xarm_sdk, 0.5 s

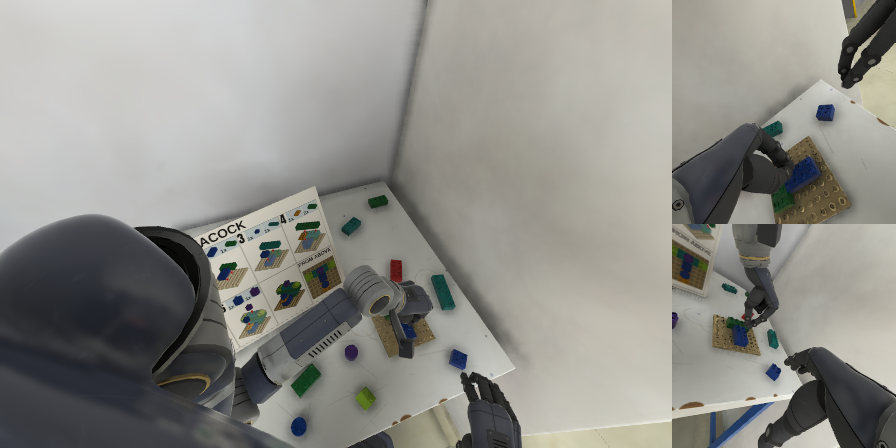R 281 -130 78, 33 10 -94, 90 27 34, 96, tips 15 -12 123, 21 106 124, 4 106 125, -13 107 122, -28 104 102. L 394 30 64, 1 -1 -100, -79 61 -2, 0, tips 14 -44 123, 21 -49 125, 7 -49 125, -10 -41 58, -21 -40 52. Base. Head 33 50. Camera 96 42 710, 54 35 -77, 54 -84 0
right.set_servo_cartesian([281.0, -130.2, 78.3, 159.9, 0.1, 106.5])
right.set_gripper_position(850)
right.move_thumb(15.0, -12.0, 123.1)
right.move_index(21.1, 105.7, 124.2)
right.move_middle(4.0, 106.3, 125.3)
right.move_ring(-12.5, 106.7, 121.6)
right.move_little(-28.1, 104.4, 102.2)
left.set_servo_cartesian([393.7, 30.4, 63.9, -178.9, 0.0, -127.4])
left.set_gripper_position(0)
left.move_thumb(13.8, -43.8, 123.2)
left.move_index(21.1, -49.0, 124.6)
left.move_middle(6.6, -49.1, 124.6)
left.move_ring(-9.9, -41.1, 57.7)
left.move_little(-21.5, -40.4, 52.4)
base.move(0.0, 0.0, 0.0)
head.move(32.7, 50.1)

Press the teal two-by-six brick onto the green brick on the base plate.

right.set_servo_cartesian([280.8, -130.4, 77.9, 159.9, 0.2, 106.6])
right.move_thumb(14.9, -12.0, 123.1)
left.set_servo_cartesian([471.5, 6.3, 98.8, -165.4, 0.2, -135.3])
left.set_gripper_position(333)
left.move_thumb(15.1, -20.0, 124.2)
left.move_index(24.7, -74.7, 125.7)
left.move_middle(7.4, -76.9, 126.2)
left.move_ring(-9.8, -40.5, 62.9)
left.move_little(-20.7, -38.9, 58.7)
base.move(0.1, -0.1, 0.0)
